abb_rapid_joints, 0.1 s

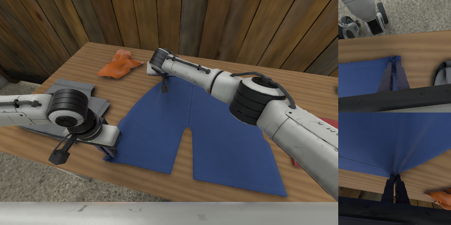R joints 71 -8 -83 40 35 -60 65, 712 15 780, 63 -5 -77, 8 100 0, 5. L joints 80 55 -101 131 72 -80 68, 321 201 774, 1 1 -100, 18 98 1, 10. Torso joints 306. Base. Head 0 55. Camera 141 0 1265, 58 0 -81, 0 -100 0
T_ROB_R: MoveAbsJ [70.6,-7.7,-82.9,39.9,35.1,-59.9,64.6], vmax, fine, tool0;
T_ROB_R: g_MoveTo 5.4;
T_ROB_L: MoveAbsJ [79.8,55.0,-100.8,131.0,72.2,-79.8,67.8], vmax, fine, tool0;
T_ROB_L: g_MoveTo 10.2;
Set_torso [306.1];
Set_base [0.0,0.0,0.0];
Set_head [0.0,54.5];

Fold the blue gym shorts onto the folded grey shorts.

T_ROB_R: MoveAbsJ [70.4,-8.0,-83.0,38.7,35.3,-59.7,64.1], vmax, fine, tool0;
T_ROB_R: g_MoveTo 4.1;
T_ROB_L: MoveAbsJ [79.7,55.2,-100.7,131.0,72.7,-79.7,67.5], vmax, fine, tool0;
T_ROB_L: g_MoveTo 5.4;
Set_base [-0.2,0.0,0.0];
